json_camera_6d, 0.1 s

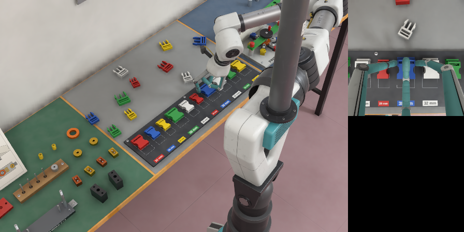R 125 -99 1857, -19 46 87, 95 -14 28, 50, tips 0 -30 200, 26 17 200, 29 -17 160. Camera 1362, -1 -65 -76
{"arm": {"position": [0.125, -0.099, 1.857], "rotation": [-0.247, -0.879, 0.408, 0.950, -0.137, 0.281], "gripper": 0.050, "thumb": [0.000, -0.030, 0.200], "index": [0.026, 0.017, 0.200], "middle": [0.029, -0.017, 0.160]}}

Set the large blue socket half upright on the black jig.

{"arm": {"position": [0.125, -0.097, 1.859], "rotation": [-0.247, -0.879, 0.409, 0.950, -0.137, 0.280], "gripper": 0.036, "thumb": [0.000, -0.019, 0.197], "index": [0.013, 0.000, 0.195], "middle": [0.029, -0.017, 0.161]}}
